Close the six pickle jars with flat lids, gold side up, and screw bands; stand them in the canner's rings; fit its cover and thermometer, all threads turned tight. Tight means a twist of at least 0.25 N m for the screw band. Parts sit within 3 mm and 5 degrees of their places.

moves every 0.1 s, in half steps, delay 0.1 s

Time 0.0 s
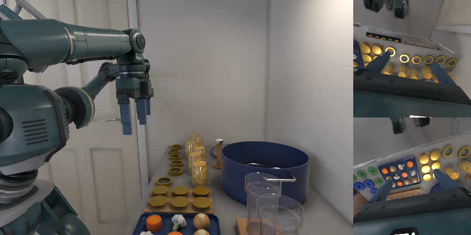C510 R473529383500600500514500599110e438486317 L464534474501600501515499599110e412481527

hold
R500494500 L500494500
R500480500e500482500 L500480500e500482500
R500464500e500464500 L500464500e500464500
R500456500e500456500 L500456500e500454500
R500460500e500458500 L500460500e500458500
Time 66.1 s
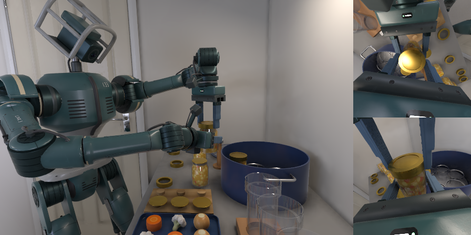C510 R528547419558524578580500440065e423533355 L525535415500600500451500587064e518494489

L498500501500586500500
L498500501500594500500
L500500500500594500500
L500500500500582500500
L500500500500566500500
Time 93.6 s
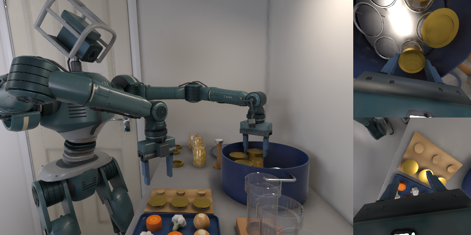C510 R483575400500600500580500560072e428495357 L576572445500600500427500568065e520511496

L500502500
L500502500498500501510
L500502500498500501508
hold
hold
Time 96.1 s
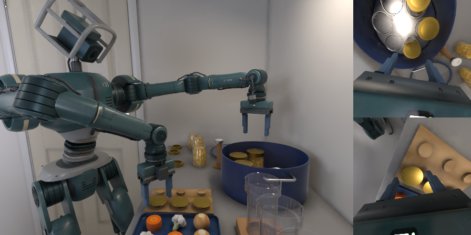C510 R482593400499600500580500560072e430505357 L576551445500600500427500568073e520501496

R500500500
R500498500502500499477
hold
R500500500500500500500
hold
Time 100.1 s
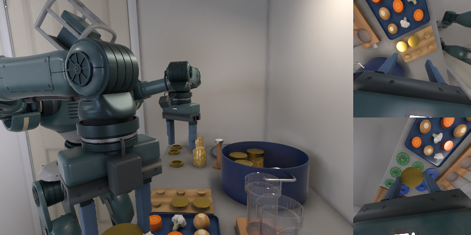C510 R481550308500600500578500562056e415497345 L503546399500600500427500568073e515495473

B499497519
B499496525
B499495531
B499495537
B499494543
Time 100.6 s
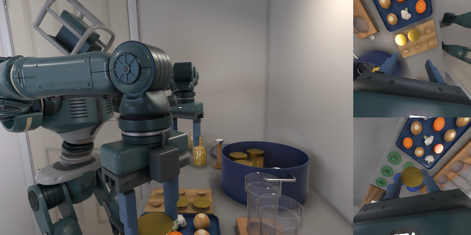C510 R494550316500600500572500570056e425497346 L507546408500600500420500560073e511495484

B498493549
B498492554
B498491559
B498490564
B497490568
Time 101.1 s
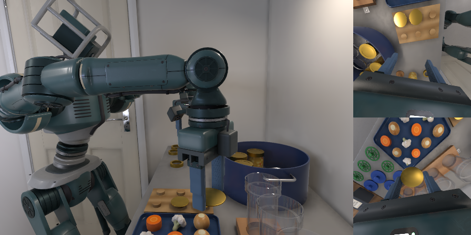C510 R518550336500600500556500583056e445497351 L512546429500600500410500543073e501495504

B497490572
B498489575
B498488578
B498488581
B497488583
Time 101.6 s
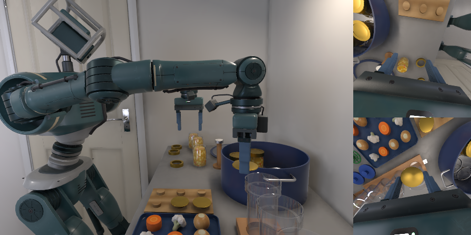C510 R544550371500600500530500595056e469497365 L512546458500600500401500516073e480495527

B497488584
B497487585
B498487587
B498487587
B497487586
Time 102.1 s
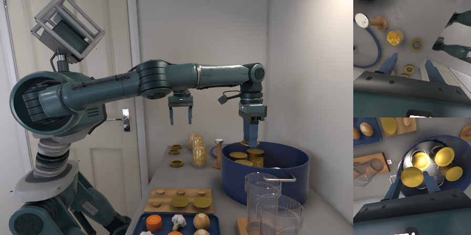C510 R559550417500600500499500600056e490497387 L502546490500600500401500484073e450495545

B497487585
B497488584
B498488583
B498488580
B498488577
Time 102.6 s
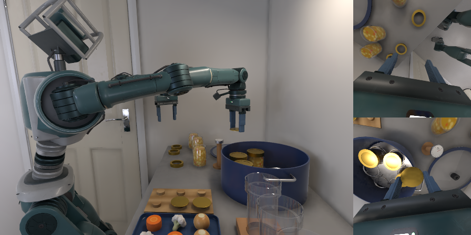C510 R560550464500600500468500595056e503497415 L483546516500600500411500454073e416495552

B497489574
B497490571
B498490567
B498491562
B498492558
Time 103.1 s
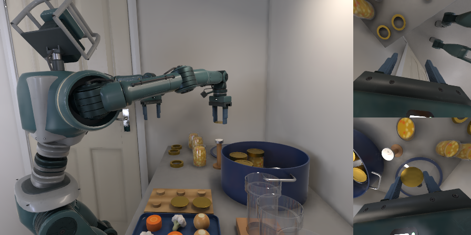C510 R549550502500600500445500583056e507497439 L461546532500600500426500433073e388495550

B498492553
B498493547
B499494541
B499495536
B499495530
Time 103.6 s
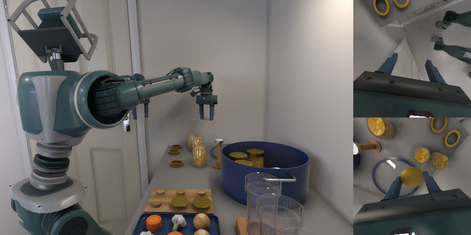C510 R537550525500600500432500573056e507497456 L446546539500600500438500421073e370495545

B499496523
B499498517
B499499511
hold
hold
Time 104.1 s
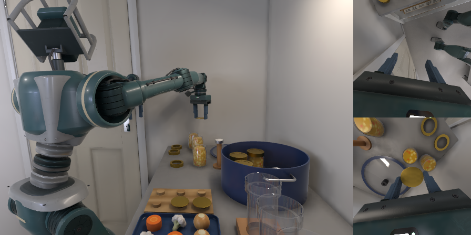C510 R532550532500600500428500569056e506497461 L440546541500600500443500418073e364495542

hold
hold
hold
R495520494
R488542486
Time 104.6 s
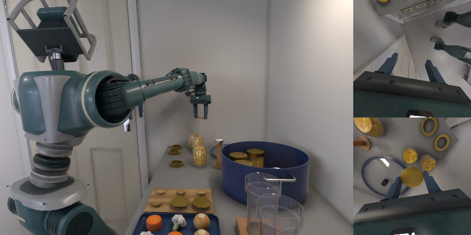C510 R532551531500600500428500569056e506497460 L440546541500600500443500418073e365495542

R483564478
R479576476
R482576479
R487564485
R492548494
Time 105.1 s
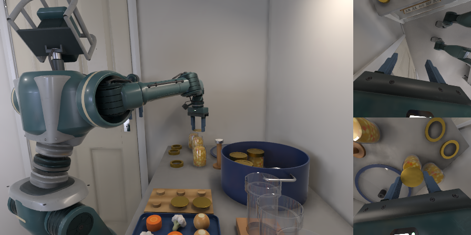C510 R527570526500600500428500569056e513503453 L440546541500600500443500418073e365495542

R497532497
R500516500
hold
hold
hold
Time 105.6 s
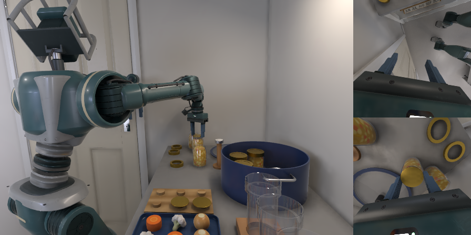C510 R527574526500600500428500569056e513505453 L440546541500600500443500418073e365495542

R500500500500500500511
hold
hold
hold
R496488501
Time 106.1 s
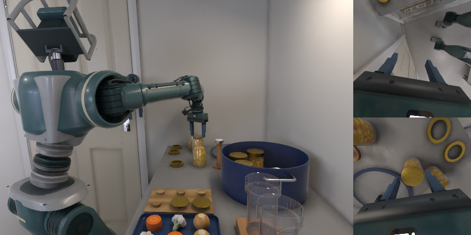C510 R527574526500600500428500569067e513505453 L440546541500600500443500418073e365495542

R487470501500498500500
R460464503500490500513
R419474505500480500500
R388492505500474500500e494476502
R378504506500472500500
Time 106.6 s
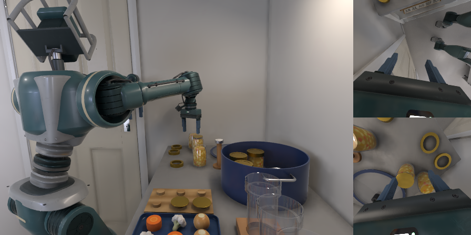C510 R512568527500600500420500559080e513499452 L440546541500600500443500418073e365495542

R392512504500476500500
R420510503500482500500
R453506501498490501500
R482502500498496501500
hold
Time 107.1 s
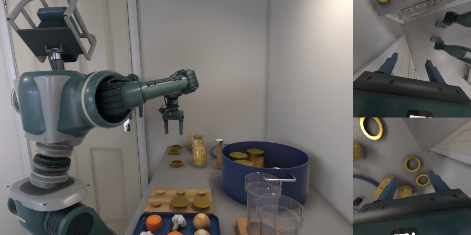C510 R493570527500600500412500548080e510499456 L440546541500600500443500418073e365495542

R500500500
hold
R500510500
R500528500
R500550500
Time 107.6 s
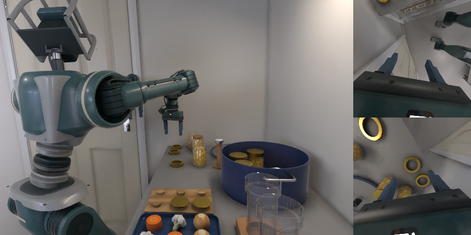C510 R493573527500600500412500548080e510500456 L440546541500600500443500418073e365495542

R500568500
R500580500
R500582500
R500574497
R499558498503500500500
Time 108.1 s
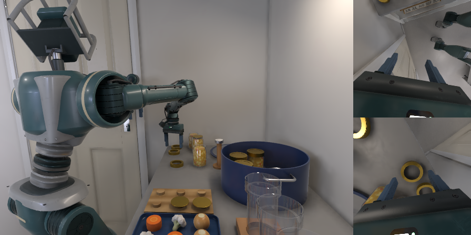C510 R493592527500600499412500548080e509510459 L440546541500600500443500418073e365495542

R500536500
R500516500
hold
hold
R500500500500500500475
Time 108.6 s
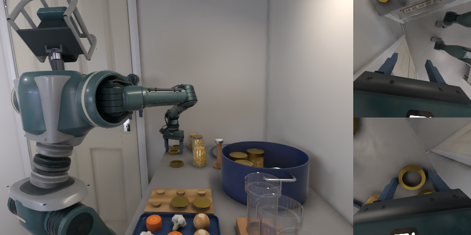C510 R493597527500600501412500547080e509513459 L440546541500600500443500418073e365495542

hold
hold
hold
hold
hold
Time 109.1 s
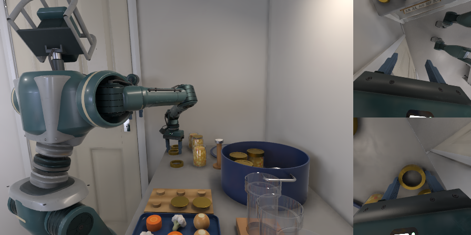C510 R493597527500600501412500547065e509513459 L440546541500600500443500418073e365495542

hold
hold
R500478500e502480499 L522498492490500485527
R500450500 L548494482478498466500
R501416502 L573490471465496445500
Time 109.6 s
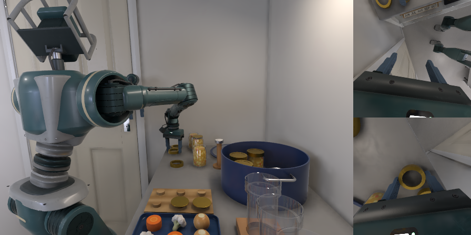C510 R493592527500600501412500547065e510509459 L445545539511599493443500418086e363497543

R506394500 L592486462456496432500
R530388503 L600480460451498426500
R560400508497504500500 L600476463450498424500
R591430516498506501500 L597472465450496424500
R612458519500508500500 L591472468452496427500
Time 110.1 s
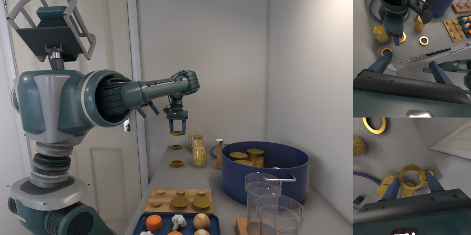C510 R505567529500600500413500550065e511499455 L470540529566561456445500417100e360520544

R619474518500508500500 L575476474460496439500
R614476517499508498500 L555482481470498454500
R588480516 L529490491485498473500
R560488511500504497500
R531496505 L502498499499500498500
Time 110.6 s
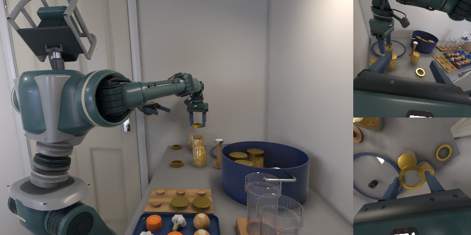C510 R531561533500600500416500555065e506502462 L482536525582524448446500416100e364537538

hold
R501500502
hold
hold
R491514487
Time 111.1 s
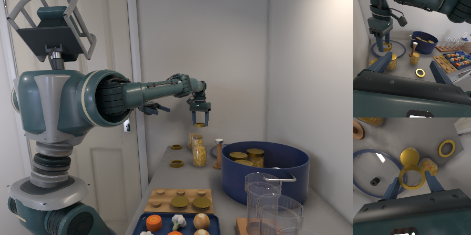C510 R532561533501600500416501555065e505502463 L482536525582524448446500416100e364537538

R482530473
R478544466
R478552469
R484550479
R495542491e505512496
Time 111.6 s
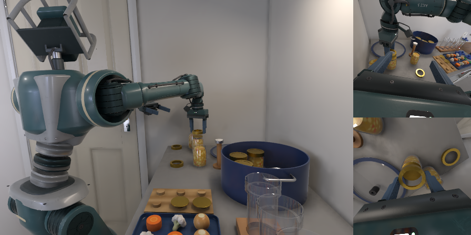C510 R527572526501600500416500555065e513504453 L482536524582524448446500416100e364537538

R500532500e497510505
R500522503e497510505
R500514500e500508500
Re500506500 L500500500
hold
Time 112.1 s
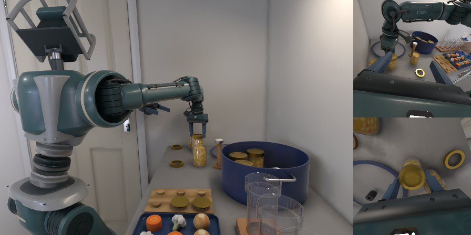C510 R527575526500600501416500555065e513506454 L482536524582524448446500416100e364538538

hold
R500514500498516501500
R500514500498536501500
R500514500498558501500
R500514500498576501500
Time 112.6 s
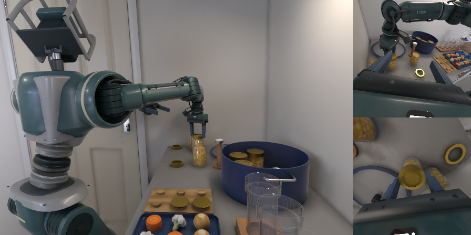C510 R527575526500600500432500573065e513506454 L482536524582524448446500416100e364538539

R499514498498594501500
R499514498498608501500
R499514498498614501500e497492503
R499514498498616501500
R499514498498616501500
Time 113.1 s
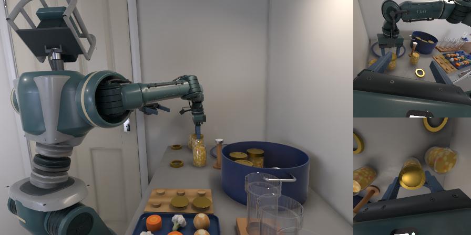C510 R527575526500600500521500598065e513504454 L482536524582524448446500416100e364538539

R499514498498616501500
R500514500498614501500
R500514500498616501500
R500514500498616501500
R499514498498616501500
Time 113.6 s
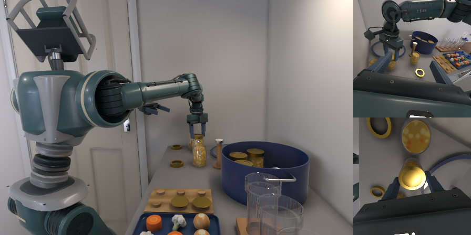C510 R527576526500600500595500531065e512503454 L482536524582524448446500416100e364538539

R499514498498616501500e494490505
R499514498498616501500e495494504
R499514498498616501500e495496504
R500514500500616503500
R500514500500614503500
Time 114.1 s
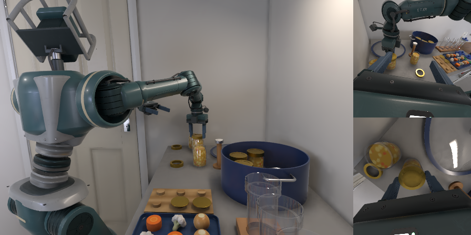C510 R527576526500600501574500433065e511500455 L482536524582524448446500416100e364538539

R500514500498614501500e500508500
R500514500498616501500
R500514500498616501500
R502514499498616501500e500508500
R502514499498616501500e500508500
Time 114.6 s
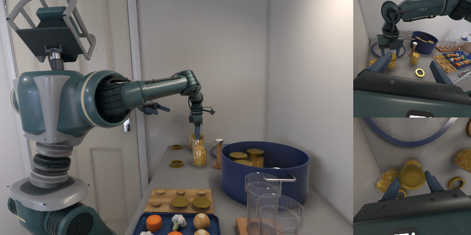C510 R527576526501600500479501402065e511500456 L482536524582524448446500416100e364538539

R500514497500616503500e501504502
R500514497498614501500
R500514497498602501500
R500514497498584501500
R500514497498562501500
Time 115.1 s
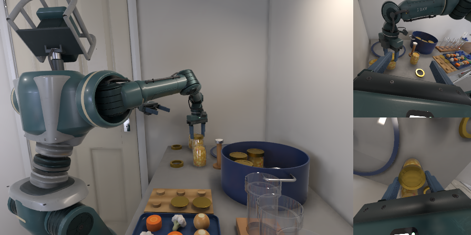C510 R527576526501600501408501460065e510499456 L482536524582524448446500416100e364538539

R500514497498544501500
R500514497498524501500
R500514497498510501500
hold
hold
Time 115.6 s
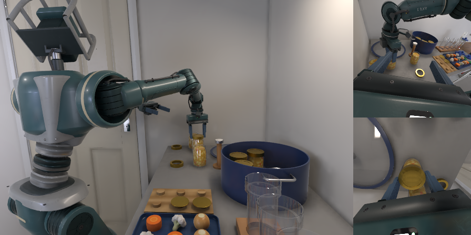C510 R527576526501600501402501480065e510498456 L482536524582524448446500416100e364538539

R500498497
R500478497
R499446498
R498416501
R497400500500498500500
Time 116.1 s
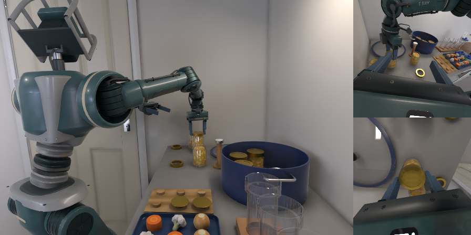C510 R527567526500600500402500480065e510494455 L482536524582524448446500416100e364538539

R497400500500492500500
R492410497500468500500
R483428493500442500500
R476452491500422500500
R474474488500414500500
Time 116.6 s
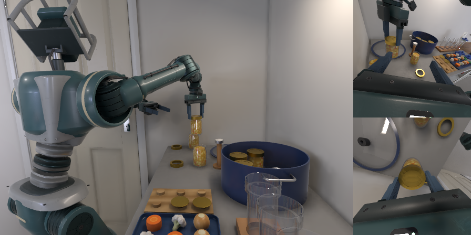C510 R524546525500600500417500445065e510485451 L482536524582524448446500416100e364538539

R474486488500410500500
R472486490500408500500 L500500500
R472486490500408500500
R472486490500408500500e504490483
R474486488500408500500
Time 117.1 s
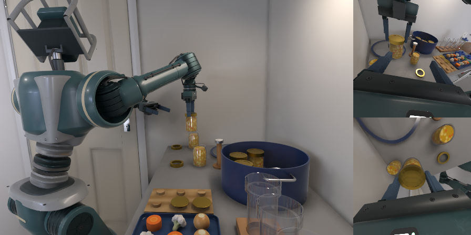C510 R517543522500600500486500401065e512483447 L482536525582524448446500416100e364538539

R474484488501408502500
R474484488501408502500
R472486490500408500500
R472486490500408500500
R472486490500408500500 L500502500
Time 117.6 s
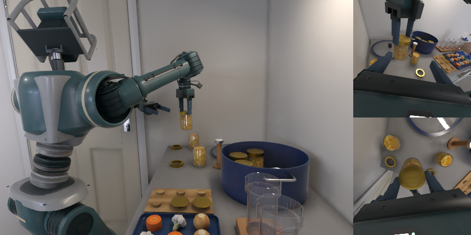C510 R509540519500600500565500424065e514483444 L482536525582524448446500416100e364538539

R474484488502408499500e503496492 L506516495
R474484488500408500500e502494490 L516532488
R472484490500408500500e502496493 L539538474
R474486488500410500500e503500495 L556534464
R474486488500412500500e503502495 L565526459
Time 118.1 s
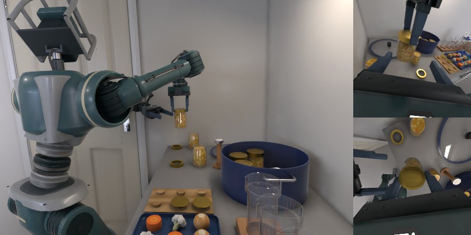C510 R502536516500600500600500499065e514483442 L490543520582524447446500416100e371541536

R477488489500418500500e503502495 L559520461
R481490493500434500500e502500496 L549514468
R488492495500454500500 L537510476
R492494497500476500500 L521506487
hold
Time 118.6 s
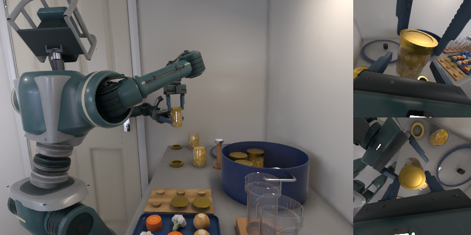C510 R498535514500600500587500549065e515483441 L501547512582524447446500416100e382542531

hold
hold
hold
hold
L500500500500500500472
